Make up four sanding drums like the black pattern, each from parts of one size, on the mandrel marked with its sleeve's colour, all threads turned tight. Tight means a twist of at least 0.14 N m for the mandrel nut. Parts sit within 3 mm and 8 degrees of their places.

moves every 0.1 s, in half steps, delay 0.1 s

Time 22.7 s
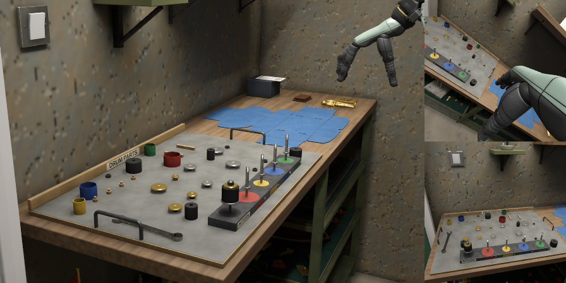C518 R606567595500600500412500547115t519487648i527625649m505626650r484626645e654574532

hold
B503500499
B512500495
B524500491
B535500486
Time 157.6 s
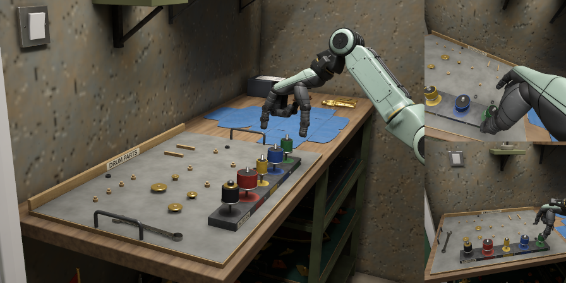C518 R548596578487597481418500557061t520502649i520612650m508553589r487548580e627587516

R425490461505484496500t500509497i500490498
R423502458506482498500t500510490i500490492
R421510459504482499500t501510484i501490486
R421510459504484499500t501508485i502491483
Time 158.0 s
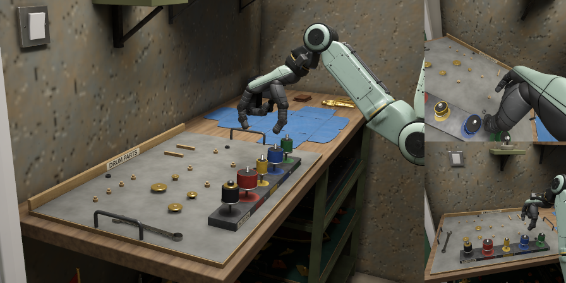C518 R531595569493598484411501546040t520516643i520597645m508553589r487548580e620587522

R421510459507484499500t501505490i501497492
R421510459507484499500t501504495i500499499
R421510459506484500500t501502497i501499498
R422512461506484500500i501498497
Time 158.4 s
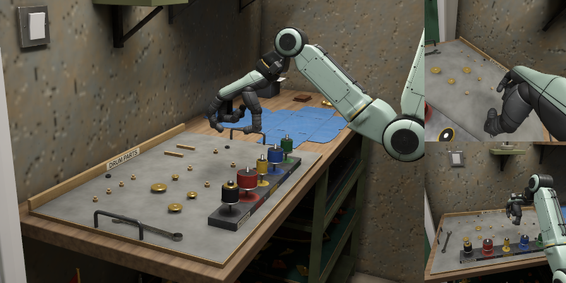C518 R514597560496599488406501534030t522523630i521592634m508553589r487548580e611586526

R422512461506482500500
R423510458506482500500
R423510458506484500500
R422512461507484499500
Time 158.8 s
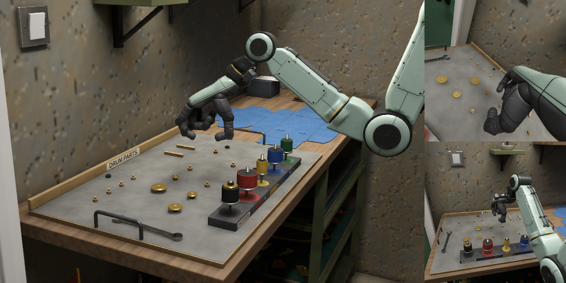C518 R496599551499600492402500521028t522523628i522590631m508553589r487548580e600583527

R422514461507484499500
R425518461506484500500
R431532464505484503500
R440544469505486503500
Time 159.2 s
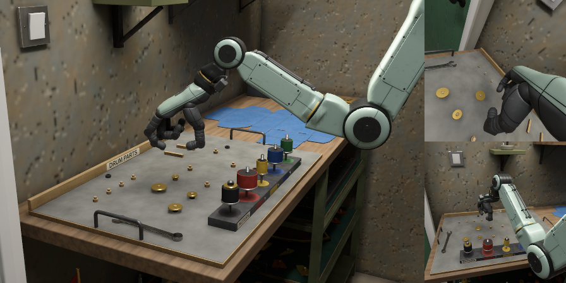C518 R479603542501600498400501509028t522523628i522590631m508553589r487548580e588579527

R459552480504492502500
R477552491501496502500
R490540498
R500526503
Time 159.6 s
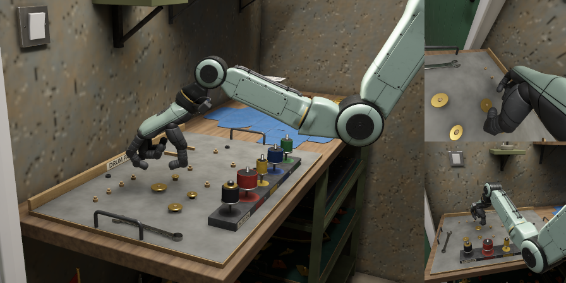C518 R471614538501600500400501503028t522523628i522590631m508553589r487548580e583577526

R503514503
R501506502
hold
hold
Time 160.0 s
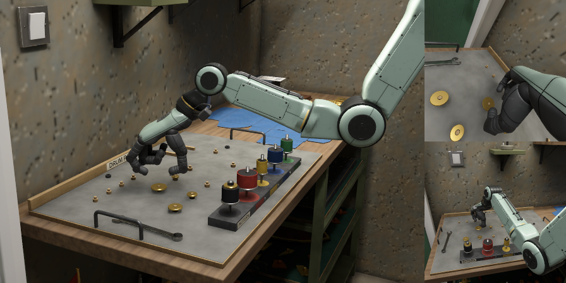C518 R471616538500600500400500503028t522523628i522590631m508553589r487548580e584578526

hold
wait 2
R500522500
R500542500
R500542500
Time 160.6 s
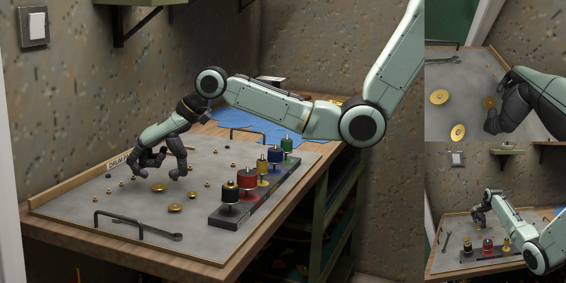C518 R471620538500600500400500503028t522523628i522590631m508553589r487548580e584578526

R498530501
R500516500
hold
hold
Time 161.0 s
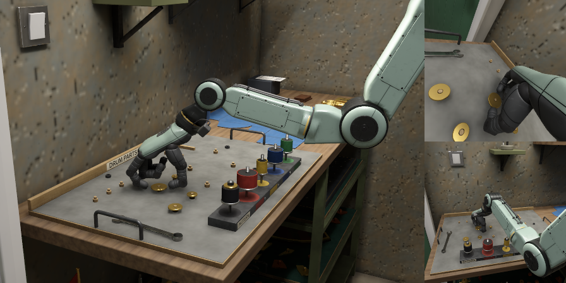C518 R471625538500600500400500503028t522523628i522590631m508553589r487548580e585578526

Rt500501500i500499499
Rt500504501i500495500
Rt500504500
Rt500504500i500495500
Rt500503500i501495500
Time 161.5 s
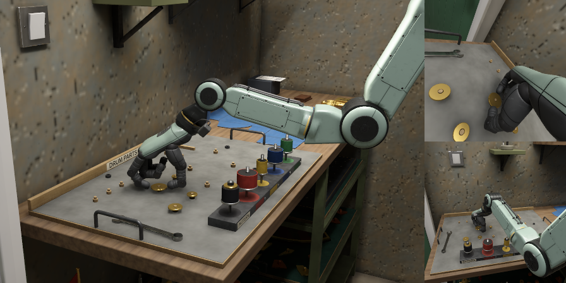C518 R471625538500600500400500503023t522527629i522585631m508553589r487548580e585579526

Rt500503500i501495500
Ri501495500
Rt500499499i500499499
Rt500502499i500497498m500500497r500501498
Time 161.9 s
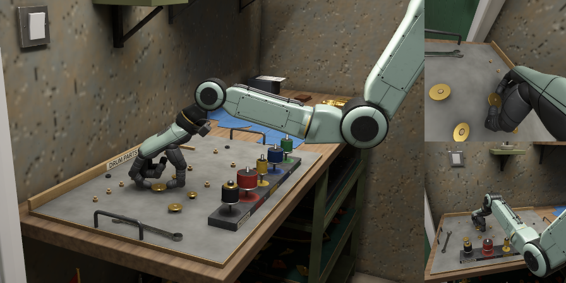C518 R471625538500600500400500503019t522529629i523581631m508553589r487548580e585579526

Rm500499496r500500496
Rt500504499i500497499
Rm500500496r500500496
hold
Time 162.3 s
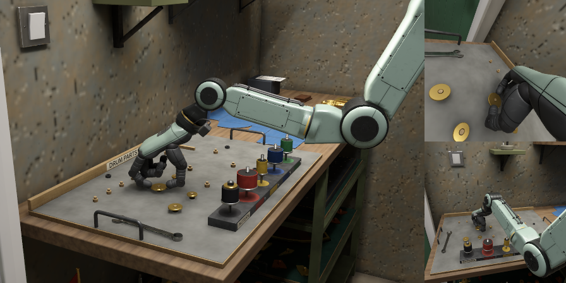C518 R471625538500600500400500503017t522530628i523581630m508552586r487548576e585579526

Rt501503499i501495499m500500496r500501497
Rt501504499m500500496r500501497
R500500500
R500492500i501494498m500500497r500501497
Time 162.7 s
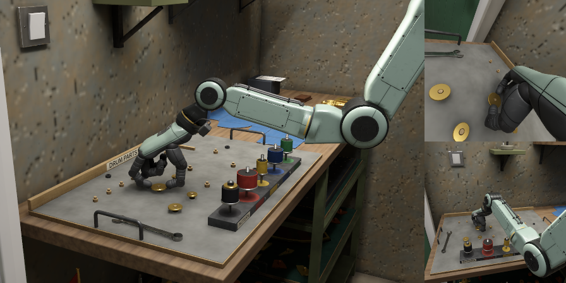C518 R471625538500600500400500503017t523530629i523581630m508552580r487550572e585579526

R503478500t500504498m500501497r500501497
R516460494
R535450489m500501498r500501498
R558452479
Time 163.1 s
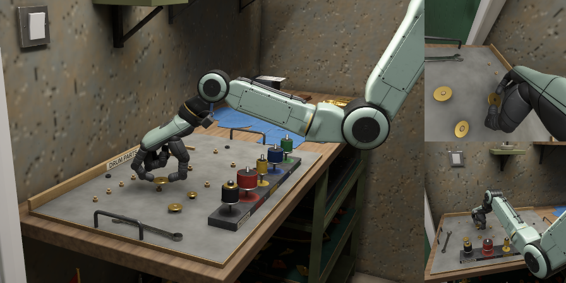C518 R474619537500600500400500503018t523530629i523581630m508553577r487551569e586579526

R576456472
R585460470
R586462469
R588466468
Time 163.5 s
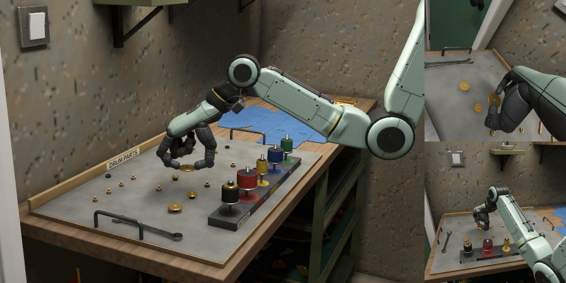C518 R491609531499600500400499503018t523530629i523581630m508554576r487551568e598583522

R588468468
R586468469
R585470470
R576480472
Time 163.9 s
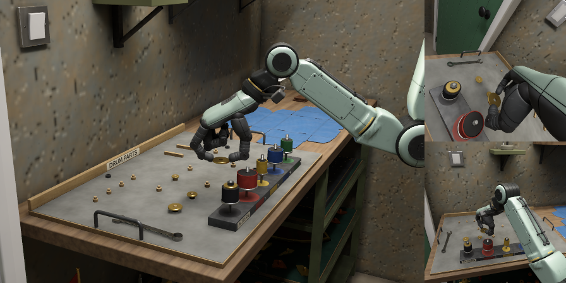C518 R510602524499600500400499503018t523530629i523581630m508554576r487551568e613586519

R564492477
R541504486
R518514493
R506512498
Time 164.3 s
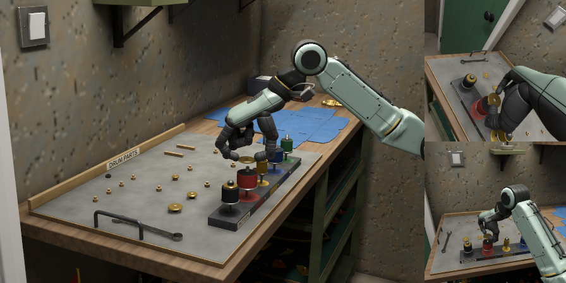C518 R522601520499600500400499503018t523530629i523581630m508554576r487551568e626587518

R502506499
hold
hold
hold
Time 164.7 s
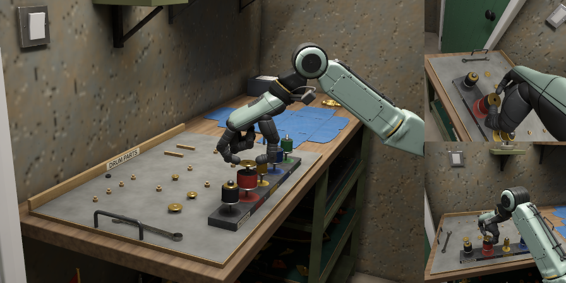C518 R522602520500600500400500503018t523530629i523581630m508554576r487551568e627587518

hold
hold
R500506500
R500510500
R500512500
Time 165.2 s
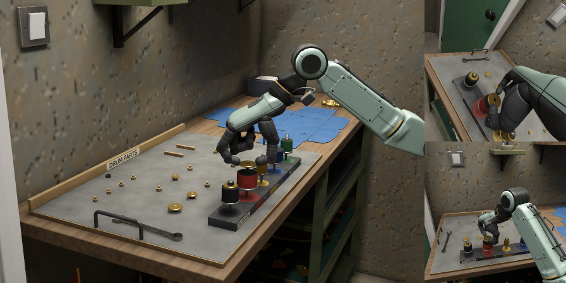C518 R522603520500600500400500503018t523530629i523581630m508554576r487551568e627587518

R500512500
R500514500
R500514500
hold
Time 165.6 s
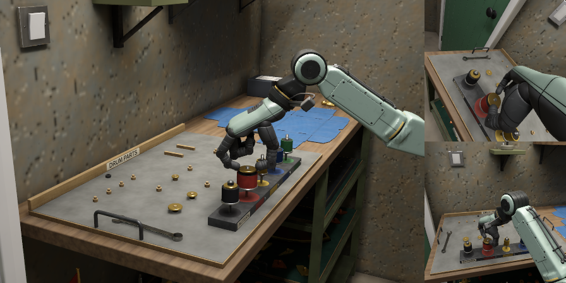C518 R522606520500600500400500503018t523530629i523581630m508554576r487551568e629587517

hold
hold
Rt499502499i500497499
Rt500501500i500499500
Rt500499500i500501500
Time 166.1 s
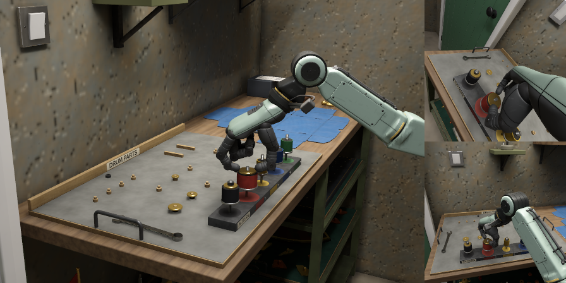C518 R522606520500600500400500503018t523530629i523581630m508554576r487551568e629587517

hold
Rt500498500i500502500
Rt500496500i500505500m500499505r500498505
Rt499494500i499507500m500498508r500497507
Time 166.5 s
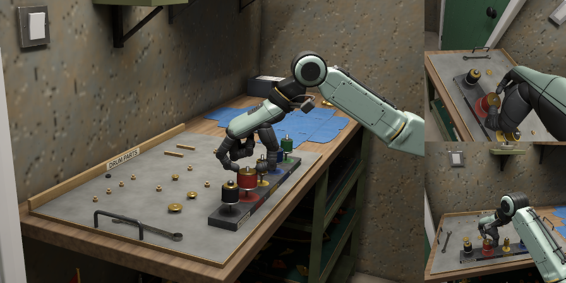C518 R522606520500600500400500503020t523529629i523583630m508553576r487551568e629587517

Rm500498509r500497508
Rm500500507r500499507
Rm500501505
hold
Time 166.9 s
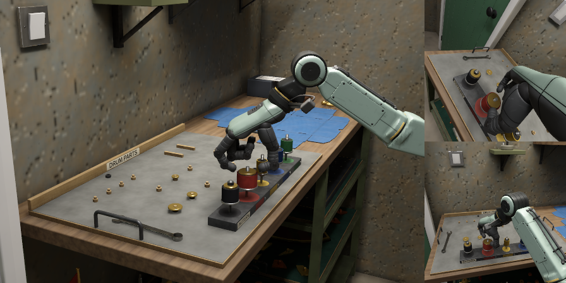C518 R522606520500600500400500503028t522523629i522589631m508552587r487548578e629587517

Rr500500501
Rm500500501
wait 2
R495484504
R488468510t500501500i500498500
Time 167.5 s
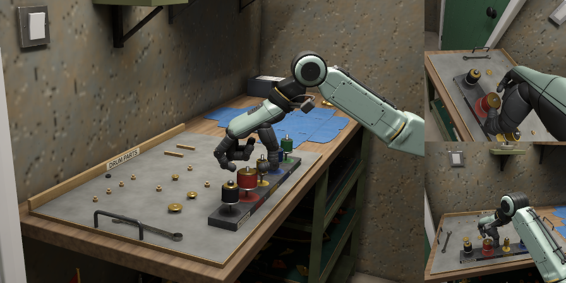C518 R522606520500600500400500503028t522523629i522589631m508552589r487548579e629587517

R468470527500504500500t500504500i500495500
R447482545500506500500t500508500
R432504555500508500500t500505500i500495500
R424520562500510500500t500503500i500495500
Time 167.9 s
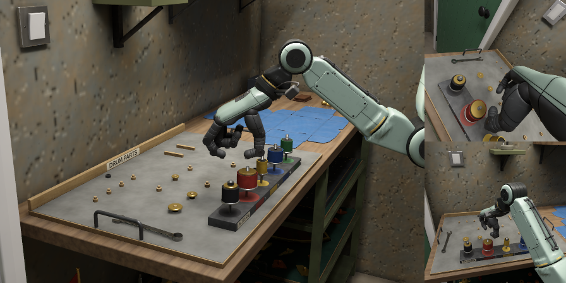C518 R513601528500600500400500506021t522528629i522585631m508552589r487548579e619587519

R422528566500510500500t500501500
R422530566501510502500t500502500i500497500
R424532565503510503500t500503500
R422534563501508502500t500500499i500498499
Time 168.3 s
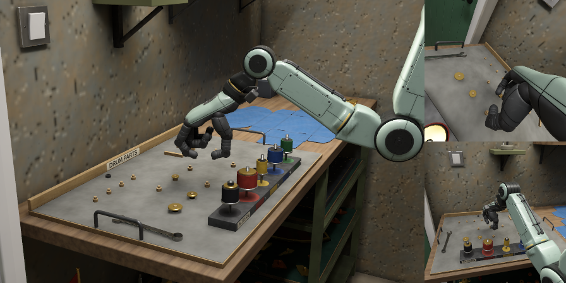C518 R496607542501600499401501513016t522531629i523580631m508552589r487548579e604585523

R428532558501508502500t501504498i501494498m500500498r500501498
R442530549503508503500t500501500i500501500m499500500r500500501
R462526532t500502500i500498500m500500499r500501500
R480520517501504502500t500499501i500503501m500500501r500500501
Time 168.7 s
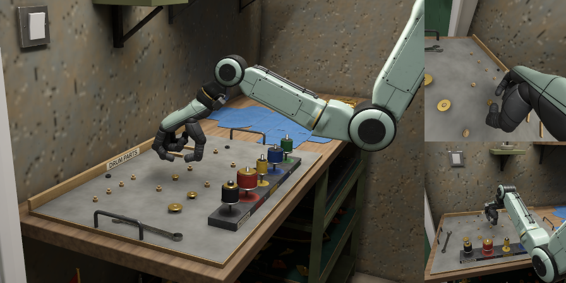C518 R481614554501600499402501519012t522534628i523578630m508552589r487548579e591581528

R492510506501502502500
R497504503
hold
R500502500
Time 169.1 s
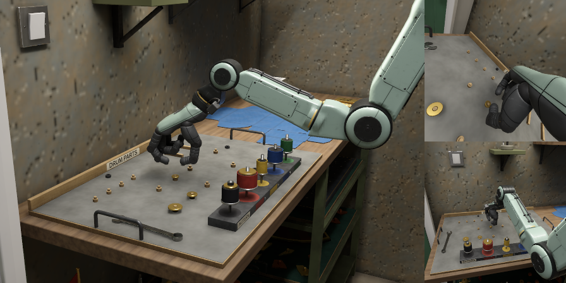C518 R480616556500600500402500520013t522533629i524579630m508552589r487549579e589580529

hold
hold
hold
R499512498
R500526497
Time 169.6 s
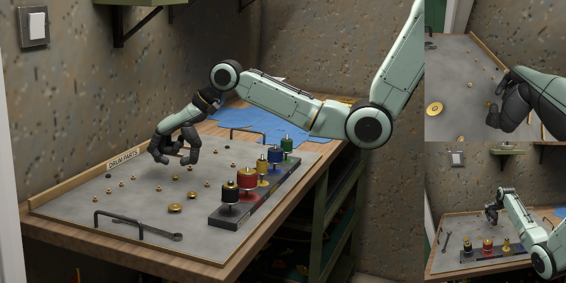C518 R480616556500600500402500520013t522533629i524579630m508552589r487549579e590580529

R502532499
R500532500
R500526500
R500516500
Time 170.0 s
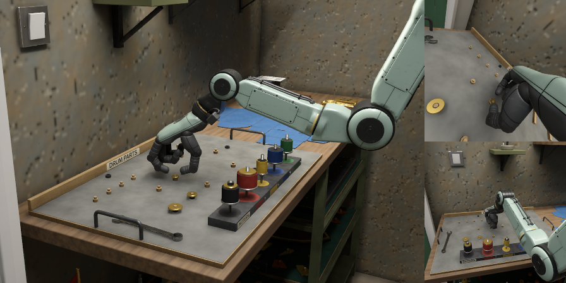C518 R480623555500600500402500520013t522533629i524579630m508552589r487549579e591580529

hold
hold
R500500500t500502500i500498500
Rt500505500i500495500
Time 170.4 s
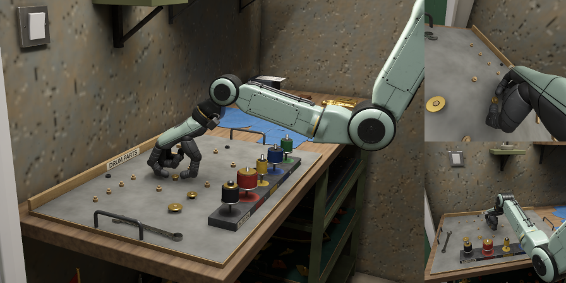C518 R480625555500600500402500520013t522533629i524579630m508552589r487549579e591581529

hold
Ri500495500
Ri501495500
Rt500501500i501495500
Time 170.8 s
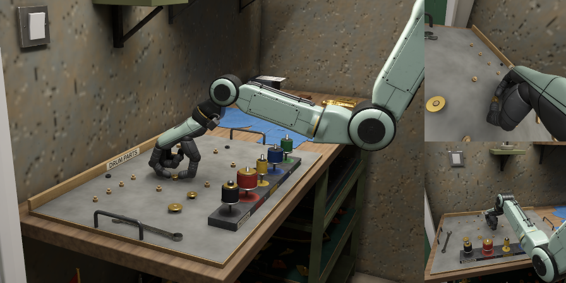C518 R480625555500600500402500520006t522538629i524574631m508552589r487549579e591581529

Rt500497500i500499500
Rt500500499i500499499
Rt500503498i500497498m500500497r500500497
Rt501506498i501495498m500500496
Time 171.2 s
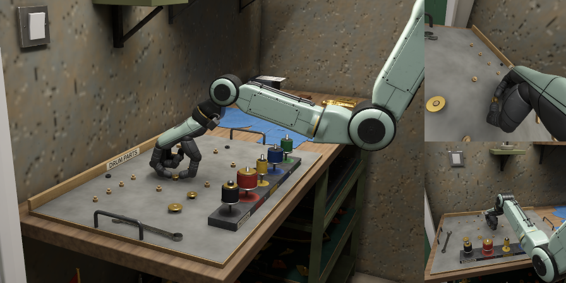C518 R480625555500600500402500520006t522537628i524571630m508552589r487549579e591581529

Rt500504499i500496499r500500496
Rm500500496r500500497
Rm500500496r500500497
Rt501504499i501496498m500500496r500500497
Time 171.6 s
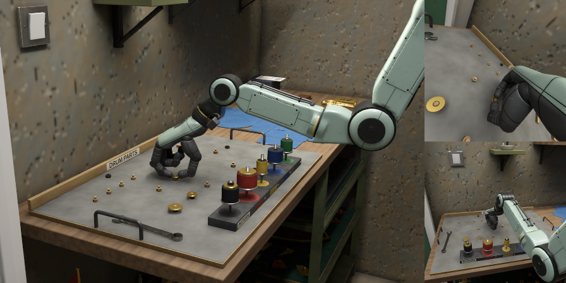C518 R480625555500600500402500520003t522539628i524570630m508552584r487549575e591581529

Rm500500496r500501497
R500500500
R500490500t501505498i501495498m500501497r500501497
R503476497t500504499m500501497
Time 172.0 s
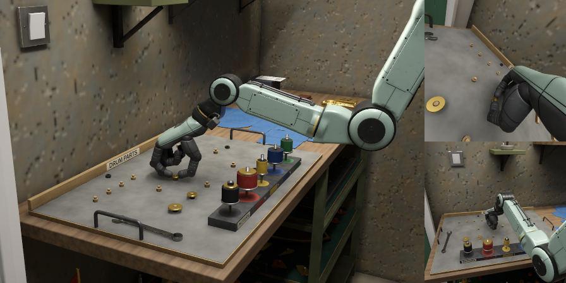C518 R480625555500600500402500520003t522539628i525570630m508552579r487550571e591581529

R517462496
R536452490t500505498r500501498
R561452482500498500500
R578456478500496500500
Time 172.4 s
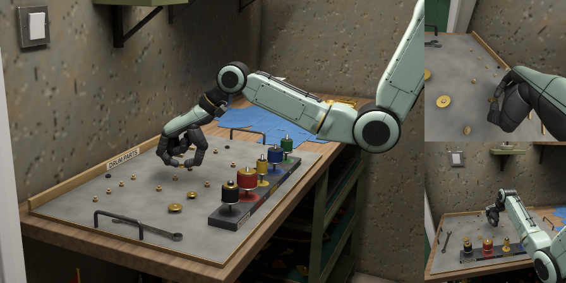C518 R485616554499600500402499519004t522538629i525569630m508553577r487551568e594582528

R587462476499494498500
R589464475
R590466473500496497500
R590468473500494497500
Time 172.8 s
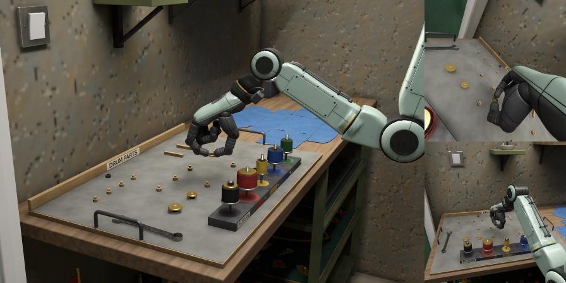C518 R504607548499600500401499516004t522538629i525569630m508553577r487551568e608585524

R590468473499494498500
R589470475499496498500
R578482478
R564494483500496497500
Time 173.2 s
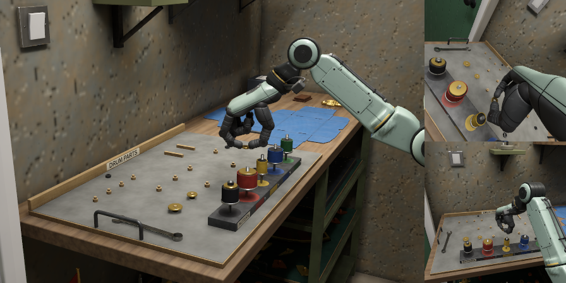C518 R524600542499600501401499513004t522538629i525569630m508553577r487551568e623587519

R541506489
R519514494
R506514498499500498500
hold
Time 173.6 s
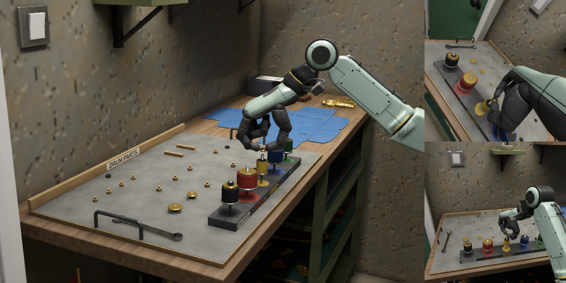C518 R532602540500600501401499511004t522538629i525569630m508553577r487551568e632587515

R500502500499500498500
hold
hold
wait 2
R502504499
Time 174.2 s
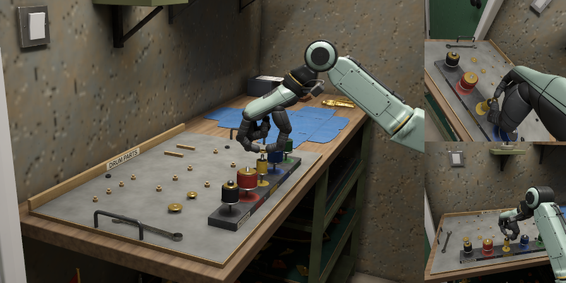C518 R532602540500600500401500511004t522538629i525569630m508553577r487551568e632587515

R502510499
R502512499
R500512500
R500514500
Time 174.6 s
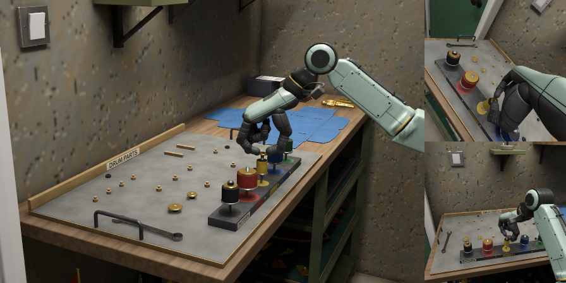C518 R532604540500600500401500511004t522538629i525569630m508553577r487551568e634587515

R500516500
R502510499
hold
hold
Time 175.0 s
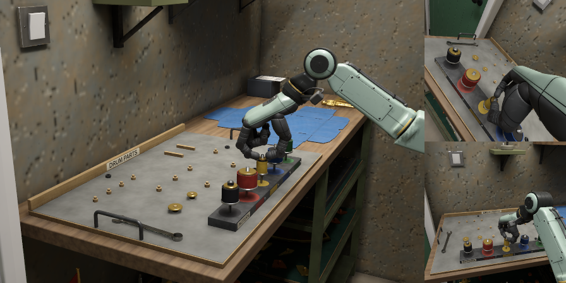C518 R532607540500600500401500511003t522539629i525570630m508553577r487551568e635586514

Rt501504498i500496498m500501499r500501500
Rt500501499i500499499m500500499r500501500
Rt500499500i500501500m500499500r500499500
Rm500499501r500499500
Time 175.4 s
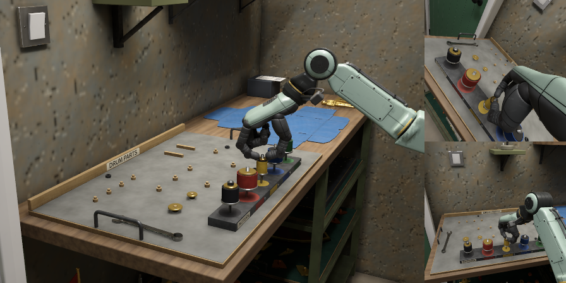C518 R532607540500600500401500511004t522539628i524570630m508554576r487552568e635586514

Rt500498500i500501500
Ri500501500
Rt500496500i500503500
Rt500495500i499507500m500500504r500499503
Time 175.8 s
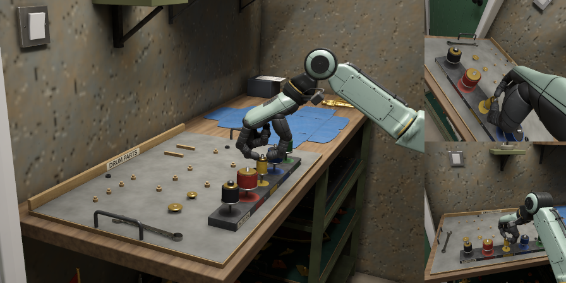C518 R532607540500600500401500511006t522537628i524571630m508553577r487551568e635586514

Rt500496500i499507500m500500507r500499506
Rt500499500m500499508r500500508
Rm500500507r500499507
Rm500500505r500499506
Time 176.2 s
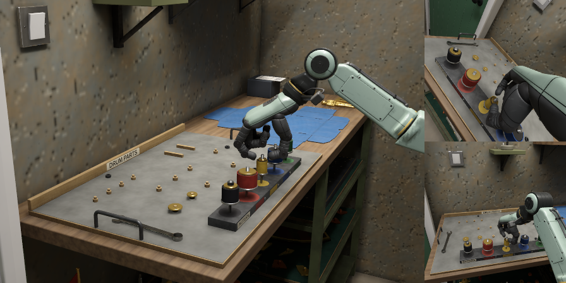C518 R532607540500600500401500511013t522533628i523579630m508552583r487550573e635586514

Rm500500504
hold
hold
R497482500t500496501i499504500
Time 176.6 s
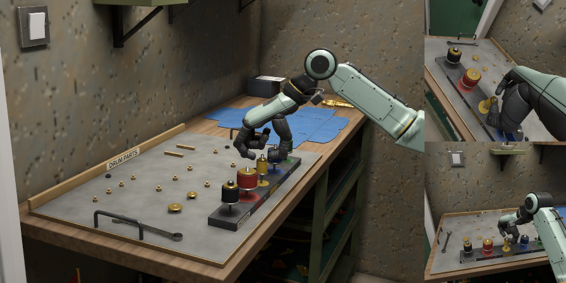C518 R532607540500600500401500511013t522533628i523579630m508552589r487549579e635586514

R490466495t501493501i499507500
R473464484
R453468472500502500500
R432486460500504500500
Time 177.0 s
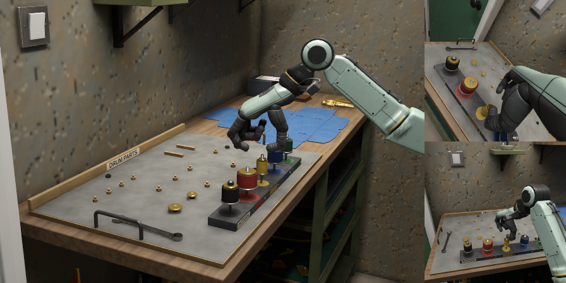C518 R528600537500600500401500512022t522527629i522586631m508552589r487549579e630587516

R422506454500504500500
R417516452500504500500
R417522452498504501500
R418524449498504501500
